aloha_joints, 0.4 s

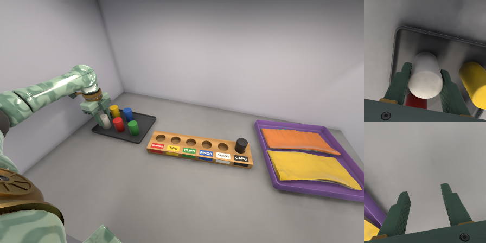R joints 129 58 -124 123 -110 88 -64, 433 -271 908, 1 -1 -100, -99 -14 -1, 45. L joints 33 80 -22 78 114 -106 -51, 425 614 847, 0 0 -100, 97 24 0, 38. Torso joints 246. Base. Head 32 41. Camera 178 44 1288, 64 39 -66, 52 -85 0
[0.584, 1.391, -0.390, 1.362, 1.998, -1.851, -0.883, 0.35, 2.246, 1.015, -2.160, 2.143, -1.924, 1.539, -1.122, 0.40, 0.246, 0.000, 0.000, 0.000, 0.550, 0.722]

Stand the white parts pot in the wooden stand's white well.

[0.597, 1.400, -0.390, 1.370, 2.014, -1.873, -0.868, 0.32, 2.246, 1.016, -2.160, 2.144, -1.924, 1.539, -1.123, 0.40, 0.246, 0.000, 0.000, 0.000, 0.548, 0.723]
